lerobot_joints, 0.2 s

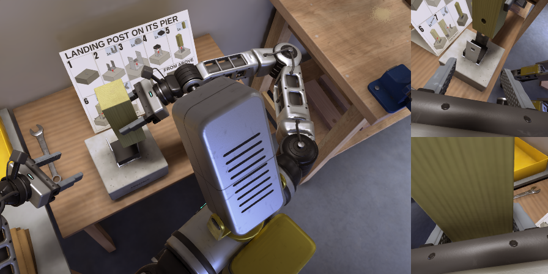R joints 84 48 -79 118 -87 29 2, 440 16 1051, 29 89 -36, 93 -34 -9, 70. L joints 49 59 -25 105 -62 84 -45, 425 195 1041, 8 -82 -57, -100 -9 0, 71. Torso joints 355. Base. Camera -3 219 1914, 26 -35 -90, -69 -72 7
{"right_j1.pos": 83.6, "right_j2.pos": 48.0, "right_j3.pos": -78.9, "right_j4.pos": 118.4, "right_j5.pos": -87.2, "right_j6.pos": 28.7, "right_j7.pos": 1.9, "right_grip.pos": 63, "left_j1.pos": 49.3, "left_j2.pos": 59.0, "left_j3.pos": -25.4, "left_j4.pos": 104.6, "left_j5.pos": -62.2, "left_j6.pos": 83.6, "left_j7.pos": -44.6, "left_grip.pos": 64, "t1.pos": 354.8, "forward.pos": 0.0, "left.pos": 0.0, "turn_left.pos": 0.0}

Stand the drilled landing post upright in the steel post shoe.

{"right_j1.pos": 78.7, "right_j2.pos": 45.3, "right_j3.pos": -77.4, "right_j4.pos": 115.7, "right_j5.pos": -83.3, "right_j6.pos": 24.6, "right_j7.pos": -11.2, "right_grip.pos": 54, "left_j1.pos": 49.2, "left_j2.pos": 59.1, "left_j3.pos": -25.4, "left_j4.pos": 104.7, "left_j5.pos": -62.1, "left_j6.pos": 83.6, "left_j7.pos": -44.6, "left_grip.pos": 64, "t1.pos": 355.0, "forward.pos": 0.0, "left.pos": 0.0, "turn_left.pos": 0.0}
